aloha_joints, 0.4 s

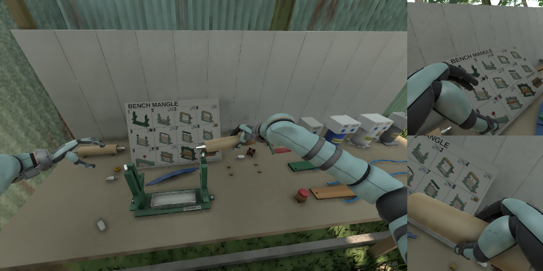R joints 56 56 -38 101 72 -66 72, 599 -166 200, 16 38 -91, 98 6 20, 36, tips 17 15 104, 16 65 105, 3 61 105. L joints 27 61 -6 85 133 -54 -10, 562 332 199, 22 -70 -68, -84 22 -50, 61, tips 13 -2 105, 18 -76 106, 4 -77 105. Torso joints 271. Base. Camera 136 -7 575, 81 -7 -59, -8 -100 1
[0.464, 1.058, -0.109, 1.478, 2.320, -0.949, -0.176, 0.76, 0.013, -0.002, 0.105, 0.018, -0.076, 0.106, 0.004, -0.077, 0.105, 0.980, 0.972, -0.664, 1.764, 1.249, -1.156, 1.253, 0.45, 0.017, 0.015, 0.104, 0.016, 0.065, 0.105, 0.003, 0.061, 0.105, 0.271, 0.000, 0.000, 0.000]

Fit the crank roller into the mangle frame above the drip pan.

[0.463, 1.059, -0.108, 1.479, 2.320, -0.949, -0.177, 0.76, 0.013, -0.002, 0.105, 0.018, -0.076, 0.106, 0.004, -0.076, 0.105, 1.095, 0.896, -0.692, 2.004, 1.108, -1.406, 1.613, 0.26, 0.020, 0.057, 0.086, 0.017, 0.035, 0.095, 0.004, 0.050, 0.100, 0.272, 0.000, 0.000, 0.000]
